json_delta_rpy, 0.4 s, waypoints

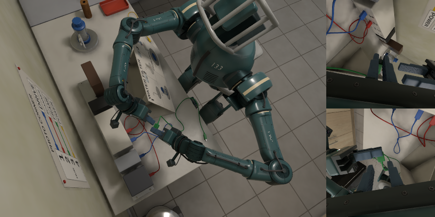R 461 85 263, -36 41 -84, 36 -77 -53, 31. L 453 124 207, 31 -79 -53, 37 -42 83, 10. Base. Camera 609 305 1134, -24 -25 -94, -83 55 7

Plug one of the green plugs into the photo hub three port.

{"right": {"position": {"x": 0.1, "y": 0.0, "z": -0.1}, "rotation": {"roll": 0.0, "pitch": -0.3, "yaw": 0.1}}, "left": {"position": {"x": -0.2, "y": 0.9, "z": 0.1}, "rotation": {"roll": 0.3, "pitch": 0.6, "yaw": 0.1}, "grip": 0.00}, "base": {"forward": 14.5, "left": -21.0, "turn_left": 0.0}}
